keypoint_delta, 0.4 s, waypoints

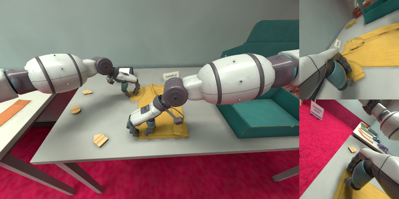R -36 469 295, -4 100 0, -100 -4 -5, 22, tips 21 37 153, 29 78 154, 6 80 154. L -111 468 575, 5 100 3, -84 6 -54, 22, tips 21 -37 153, 30 -79 154, 6 -81 154. Base. Head -5 42. Camera 491, 0 67 74, 100 0 0

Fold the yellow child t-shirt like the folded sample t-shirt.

R501503502475500497518501499t501518495i500489497m500494499 L500504500519500512482502488t501482495i500512496m500506498 B500500500 E499499
